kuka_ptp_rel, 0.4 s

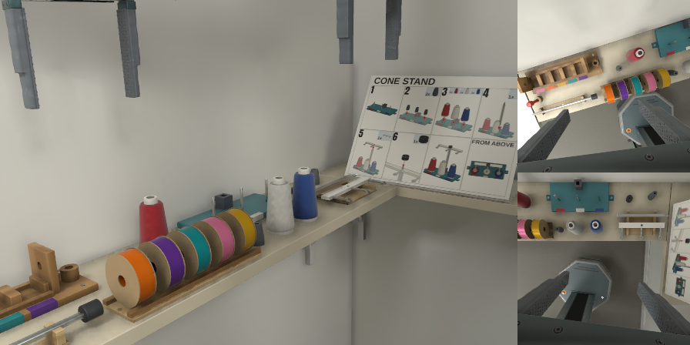R joints 121 20 -142 135 85 -42 103, 420 -137 337, 0 0 -100, 0 -100 0, 128. L joints 76 66 -87 118 81 -84 52, 504 378 310, 0 -1 -100, 0 -100 1, 128. Torso joints 945. Base. Camera -159 657 365, 73 -64 -25, -67 -74 -4

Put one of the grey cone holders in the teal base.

R: PTP_REL {A1 0.03, A2 0.24, A3 -0.14, A4 0.11, A5 -0.18, A6 0.05, A7 -0.07}
L: PTP_REL {A1 0.06, A2 -0.14, A3 0.00, A4 0.14, A5 -0.04, A6 -0.14, A7 0.29}
SET_base({forward 5.1, left 81.5, turn_left -2.50})
